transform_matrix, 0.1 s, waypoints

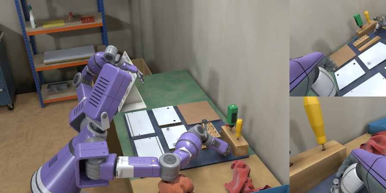R 760 -30 868, 46 43 -77, 63 -77 -5, 11, tips 15 29 124, 15 65 125, 6 44 75, -10 41 66. L 352 369 1134, 0 0 -100, -100 0 0, 96, tips 15 12 123, 21 -106 124, 4 -106 125, -13 -107 122. Base. Camera 125 -1322 1999, 15 86 -49, 98 -21 -6
right matrix: 0.620 0.634 0.463 0.760 0.466 -0.772 0.433 -0.030 0.632 -0.052 -0.774 0.868; gripper: 0.011; thumb: 0.015 0.029 0.124; index: 0.015 0.065 0.125; middle: 0.006 0.044 0.075; ring: -0.010 0.041 0.066
left matrix: 0.000 -1.000 0.000 0.352 -1.000 0.000 0.000 0.369 0.000 0.000 -1.000 1.134; gripper: 0.096; thumb: 0.015 0.012 0.123; index: 0.021 -0.106 0.124; middle: 0.004 -0.106 0.125; ring: -0.013 -0.107 0.122
base: 0.000 0.000 0.000

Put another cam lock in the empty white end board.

right matrix: 0.617 0.639 0.460 0.760 0.471 -0.767 0.435 -0.030 0.631 -0.051 -0.774 0.868; gripper: 0.004; thumb: 0.015 0.033 0.124; index: 0.015 0.061 0.125; ring: -0.010 0.041 0.065
